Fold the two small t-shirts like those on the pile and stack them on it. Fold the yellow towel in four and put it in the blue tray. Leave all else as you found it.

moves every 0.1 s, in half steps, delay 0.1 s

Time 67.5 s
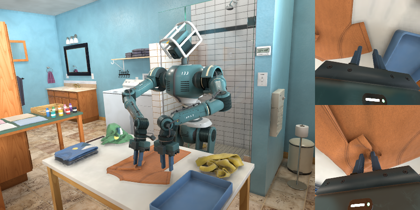C512 R466630507483596479578500437020e452550585 L504619473500600500578500437032e574547497

R501468504e489476500
R503458503502500499500
R503456503
R502462506
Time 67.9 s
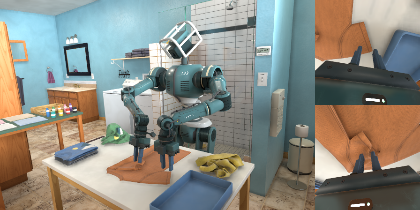C512 R466624507483597480578500437020e450546585 L504619473500600500578500437032e574547497

R501478504
hold
hold
R509490505501500497500 L497502499
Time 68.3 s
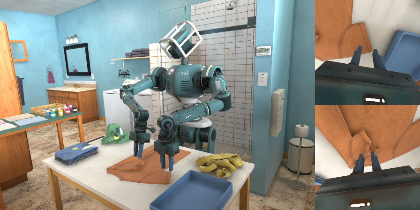C512 R467619508484597480578500437020e449543585 L504619473500600500578500437032e574547497

R519480514505500496503 L494504496500502500500
R533474523507500495500 L491506495
R546476529507500495500 L491506493500502500500
R556478533507500495500e497480499 L491506493500502500500
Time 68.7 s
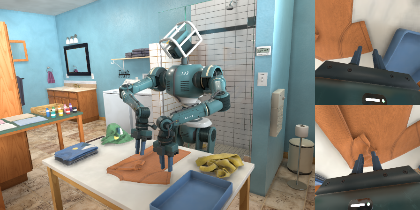C512 R471615511486598483578500437023e448542586 L503619473500600500577500436032e572548498

R565480539507500495503 L490506496500502500500
R574480544507500495500 L491506495500504500500
R579480546507500495500 L494506496
R581482545507500495500
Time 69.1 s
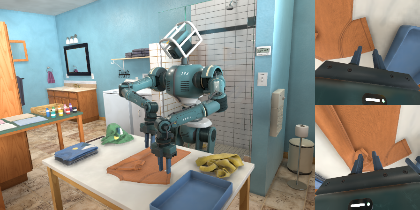C512 R485611519490599487578500437026e448539585 L501621471500600500576500435032e569548498

R581486545507500495504
R581488545506500493500e521496483 L499500498
R575490543506500493500
R571492538507500495500
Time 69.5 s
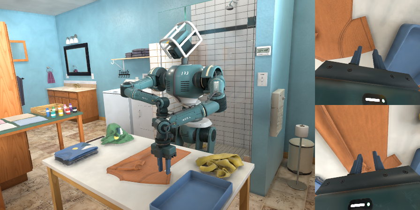C512 R502607529493599492578500437030e451538583 L501621471500600500576500434032e569549499

R565498532507500495500
R559504530507500495500
R554512528505502496500
R554522526503502497500
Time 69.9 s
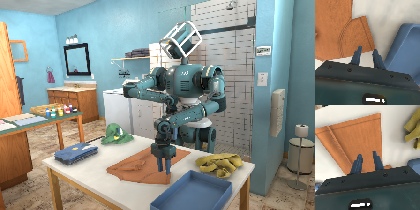C512 R516607536497600496578500437030e456540579 L501621471500600500576500434032e568549499

R555530523503502497500
R551534520e532522487
R546534518504502499500e532518487
R539530517503502497500
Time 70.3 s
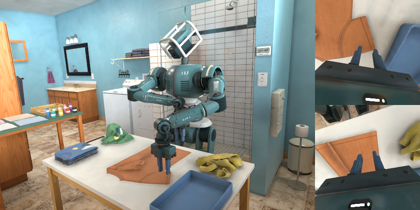C512 R528612541499600498577500436030e463544576 L501621471500600500576500434032e568549499

R531522513501502497500
R519514510
hold
hold
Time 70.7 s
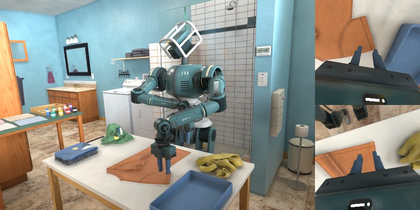C512 R534617544500600499576500435030e467548575 L501621471500600500576500434032e569549499

hold
hold
R502508499 L500506500
R504520499 L500514500
R504528499 L500520500
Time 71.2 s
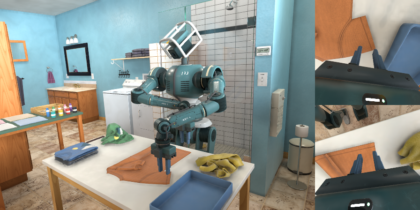C512 R534618544500600499576500435030e467548575 L501622471500600500576500434032e568549499

R504530499 L499522498
R504532499 L499524498
R506532500 L499524498
R506532498 L499524498
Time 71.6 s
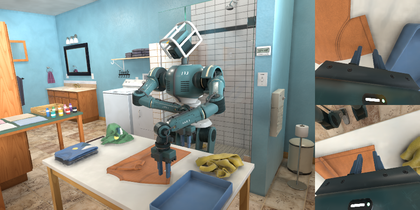C512 R535624544500600499576500435030e469552575 L501626471500600500576500435032e567551500

R504528499 L499522498
R504526499502502499500 L499520498
R504522500 L499516498
R502512499500500500500
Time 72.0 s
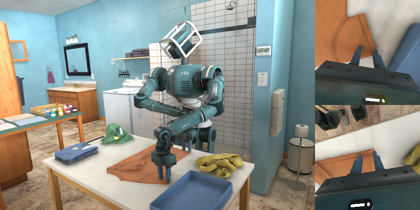C512 R536631544500600500576500434030e471555576 L501631470500600500576500435032e566554501

L500504500
hold
hold
R498502501 L499504503
R497504503500500500497 L497504503500500500495
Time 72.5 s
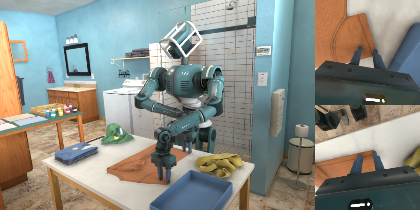C512 R537632544500600500576500434030e472556576 L500632470500600500576500435032e565554501

R495504504 L495504504
R495504504500500500493 L495504504500500500490
R494504502 L497504503
R494504502500500500496 L497504503500500500496
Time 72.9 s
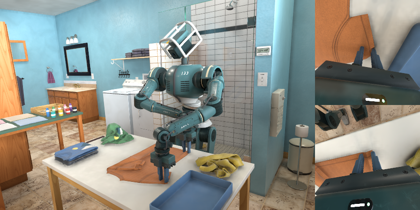C512 R536632544500600500576500435022e471556576 L499632471500600500576500435022e565554502

R493504503e494494500 L495504504
R493504505500500500496 L495504504502500499495
R493504505 L496504506
R493504505 L496504506500500500500
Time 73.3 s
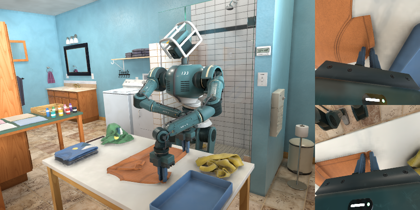C512 R535632545500600500576500435014e470555576 L499632472500600500576500435013e564554502

L496504506
hold
hold
R496504501500500500493 L498504501500500500493
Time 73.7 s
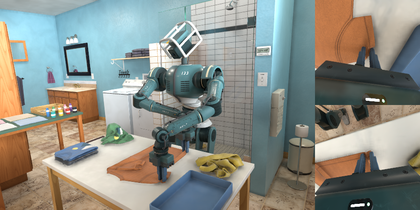C512 R535632546500600500576500435014e469555576 L498632472500600500576500435013e564554502

R496504501500500500493 L498504501500500500493
R497502499500500500495 L501504502500500500494
hold
L502504499
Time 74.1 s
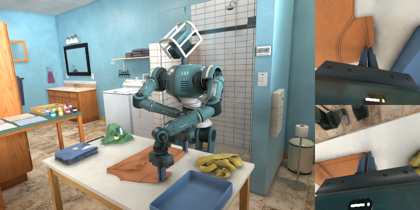C512 R534632546500600500576500435005e469555577 L498632472500600499576500435004e564554502

R500504500
L502504499502500499490
hold
hold
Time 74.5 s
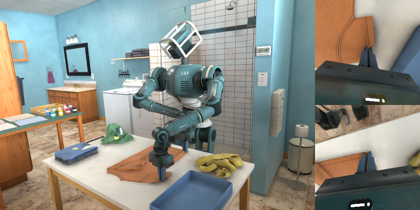C512 R534632546500600500576500435005e469555577 L498632472500600500576500435003e564554502

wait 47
R498494501 L497486503
R496486501499502498500 L494466507497500499500
R496482501499502496500 L490456508e504472490
R497482503497500497500 L489460511497500499500
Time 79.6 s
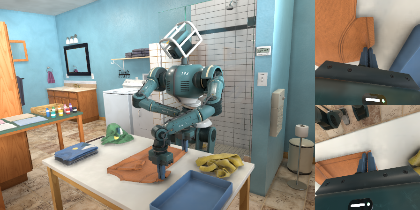C512 R534631546500600500576499435005e468555577 L497628473500600499576500435003e564553501

R495484504496500495500 L486460512497500499500
R493484505496500495500 L483462516496500500500
R493486505496500495500 L481464516
R496486506496500495500 L479464517496500500500
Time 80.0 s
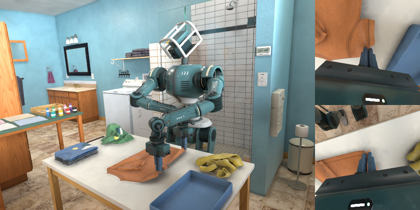C512 R533627547504600497575495434005e464553578 L494620476501600497576497435003e564548500

R494486507495500493500 L476466520496500500500
R492486507495500493500 L475470523494500500500
R490488506495500493500 L473472524494500500500
R490490508495500493500 L471474525496500500500
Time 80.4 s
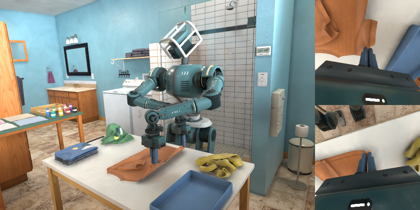C512 R531624548508599493575490435005e460552580 L489612480501600493576495435003e562545500

R490492508494500491500 L469476525494500500500
R490492508493500492500 L469478525493500499500
R490492508493500492500 L469482525493500499500
R490494508494500491500e474494517 L467486526494500500500e470486512
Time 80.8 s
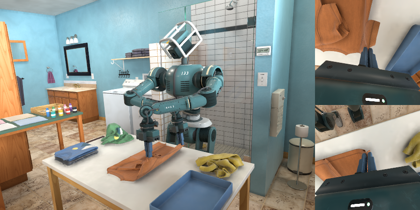C512 R529622550513598489574483435005e454552584 L483607485501599488576491435003e557543501

R488496509494500491500 L468490528494500500500
R488496509493500492500 L466492529491500499500
R490498508493500492500 L468496528491500499500
R488500509493500492500 L466498529493500499500
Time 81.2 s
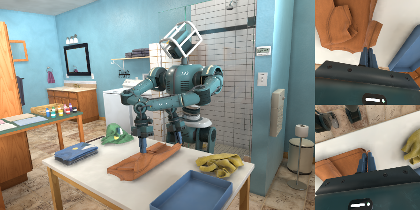C512 R527621552519597484573475436005e448551588 L476605491501598483576488436003e550541504

R488500509494500491500 L467502526494500500500
R489502511494500490500 L468506528494500500500
R490502508493500492500 L470510527491500499500
R492504507493500492500 L467512526491502499500
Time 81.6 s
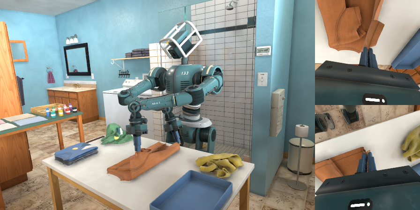C512 R525621554526594479571467438005e443553594 L469605497502597478576484437003e543541509

R490504508494500491500 L467516526494502500500
R490506508494500491500 L471518525494500500500
R492508507493500494500 L475522523494500500500
R492510507493500494500 L474524521494500500500
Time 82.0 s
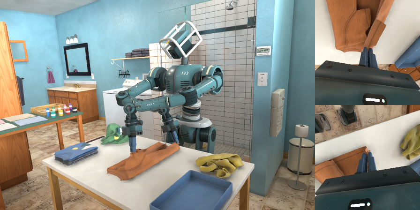C512 R523622555531592475569460439005e439555600 L462608503502596472575480437003e536543515

R491510506495500493500 L476526520496500500500
R491512506496500495500 L477528518496500500500
R493512505496500495500 L481532516496500500500
R495512504496500495500 L483534516496500500500
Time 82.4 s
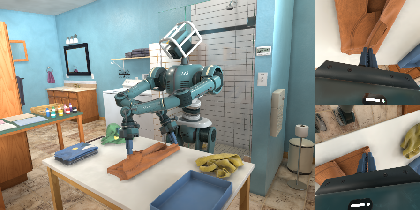C512 R521624557535589471567455441004e436557605 L457614507502595469575478438003e530546521

R495512504496500495500 L484534513496500500500
R495514504 L487536512496500500500
R494514502499500498500 L490536508
R498514501499500498500 L491536506498500501500
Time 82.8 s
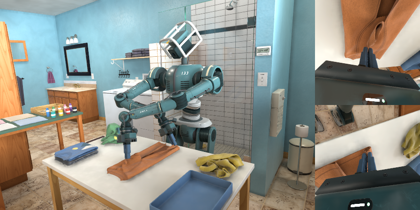C512 R520627558538587469566451442004e435559609 L454621510503594466575475439003e525550529

R499510503 L495522504
hold
hold
L499500498
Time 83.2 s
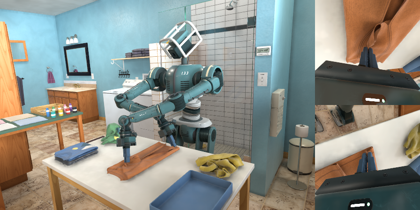C512 R520629558539587469565450443004e435560610 L453626511503594465575475439003e523553533

hold
hold
hold
hold
R498498501499500498505 L497498503499502503510
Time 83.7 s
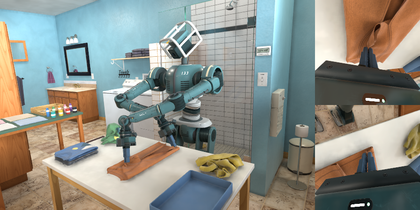C512 R520629558539587469565450443004e435560610 L453626511503594465575475439003e523553533

R495496504499500498514e494490502 L493498505500502504518
R491496506 L491496506500500506500e500492494
R490496506500500500511 L490496508500500506513
R490494508 L490496508500502506500
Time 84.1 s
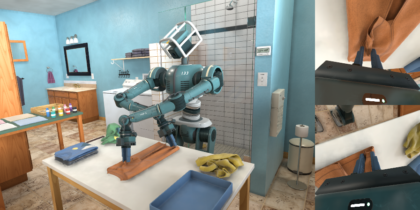C512 R519628559539586469565450443018e434559611 L451626512500594465576477439021e524552532

R490494508500500500511 L492498507500502504512
R492496507 L493496505500500504500
R493496505 L493496505500500506500
hold
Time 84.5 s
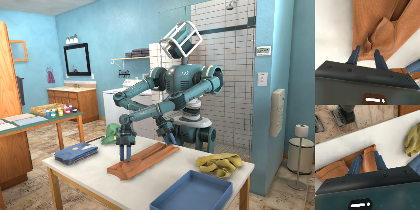C512 R517627561539586469565450443038e432558613 L450625513496594465576480438042e524552531

R498500501 L498500501
hold
hold
R499500503509500512497 L497498503503502503500
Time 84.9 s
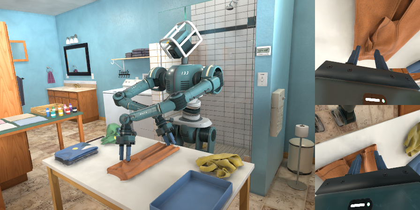C512 R516627561539586469565450443038e432557614 L449625514494593465576482438042e525552530

R495498504518500523500 L496496506507502506500
R493496505522500528500 L496494506507502508500
R490496508523500530495 L494494507508502510500
R490496508522500528500 L491492510508502510500
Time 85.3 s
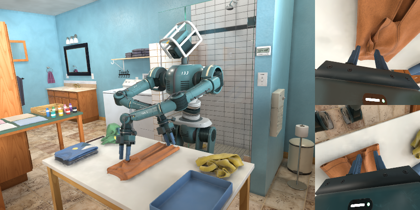C512 R515626562527594478570465438035e435554605 L448624514490594469576487436042e526551528

R490496508524500527500e533474444 L491494510508502510500
R490498508524500527500e538476444 L491496510506502510500
R490500508521500526496e537484453 L492498507506502509500
R492504507513500516500e520492475 L492504507
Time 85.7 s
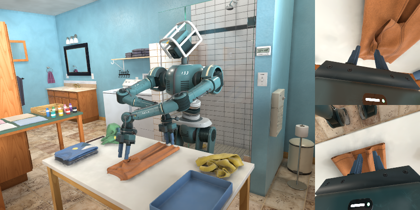C512 R513626563507600494575491435030e442549593 L446623517483595474576496435042e529552525

R490508508 L489510511503500501500
R490516508 L490518513
R492520507499500498496 L491520510
R495518504 L494520507
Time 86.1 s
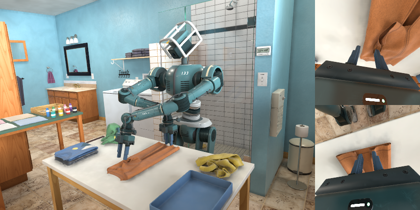C512 R511627565500600500575500434026e444549591 L444624519481595476576499435042e528553527

R495512504 L495514504
R496508501 L497508503
hold
R500500500
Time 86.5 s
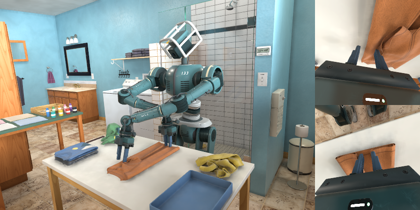C512 R510630566500600500575500434022e444551592 L443628520481595476576499435042e526555529

hold
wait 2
R500492500 L502492499
R500484500 L502482499
R498474501 L504468499
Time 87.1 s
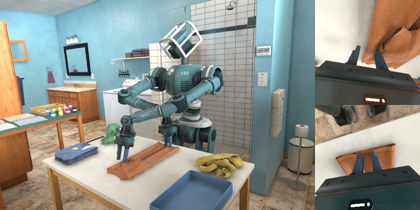C512 R510630566500600500575500434022e444550592 L444627520481595476576499435042e527554529

R497464503 L506460500
R497460503 L508456499e509472475
R495462504 L510458498500500500497e511470474
R490466506 L521460494503498497500
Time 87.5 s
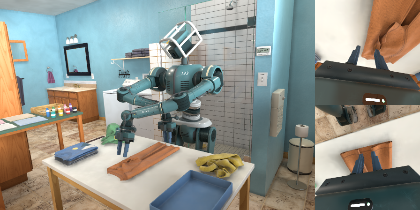C512 R509623566501600500575500434022e442547593 L445619520481595476576499435042e528550524

R483470511501500502503 L534462493507498495496
R475470519 L550460486509498494500
R467470524e468472532 L564460483509498494497
R462472528e464472540 L574462479509498494500
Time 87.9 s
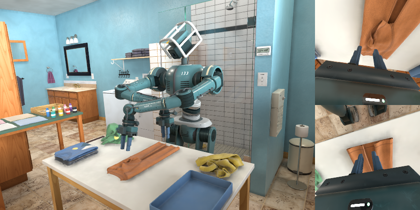C512 R506616569500600500575500434025e438542595 L452611518483596479576499435035e534545516

R462476528500498500503e467474541 L574466481509498494496
R465478525e471478540 L566470482508498493500
R471482520e478482532 L552476485508498493500
R483490511e490488517 L529486493505498496500
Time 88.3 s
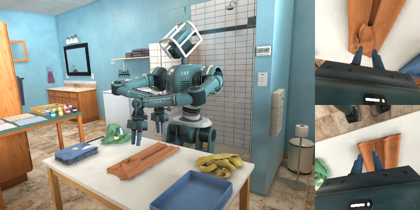C512 R498610574500600500576500435028e431537604 L467603514487598484577500436028e547542506

hold
hold
L500500500
L500500500 B499500500
B492500500
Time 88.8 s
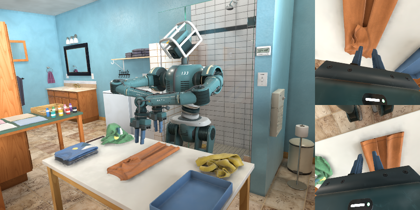C512 R496609576500600500576500435028e430535606 L470601513489598486578500437028e550541504

B478500500
B463500500
B451500500
B444500500
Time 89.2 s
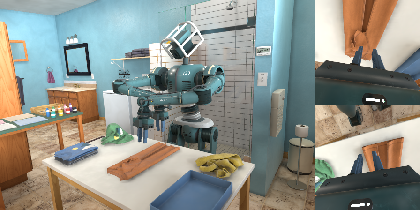C512 R501609582500600500576500435028e435535613 L475602519489599487578500437028e555541511

B442500500
B445500500
B453500500
B465500500
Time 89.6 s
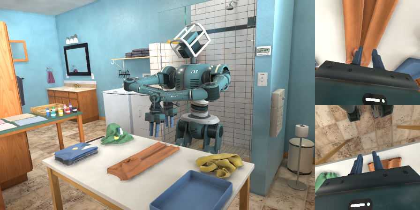C512 R517609601500600500576500435028e450535632 L491601538489598486578500437028e570541529

B481500500
hold
R497502497
hold
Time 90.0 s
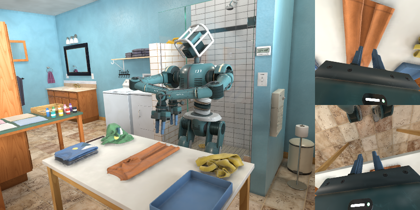C512 R523609609500600500576500435028e457535639 L498601546489598486578500437028e577541537

hold
hold
hold
hold
